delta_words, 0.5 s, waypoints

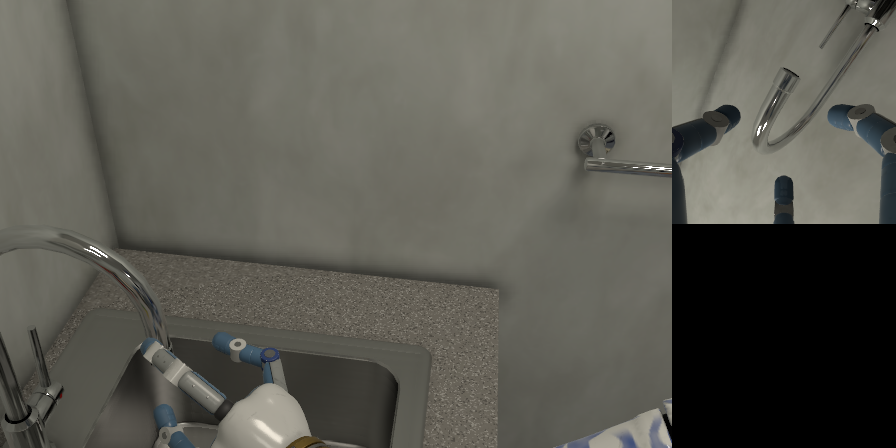R -145 536 505, -71 0 70, -70 -1 -71, 80, tips 0 -48 147, 42 24 147, -42 24 147. Camera 1696, 0 59 81, 100 1 0

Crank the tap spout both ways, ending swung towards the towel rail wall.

R left 14 down 1 away 16 tipaway 0 close 19t500511500i490495500m509495500
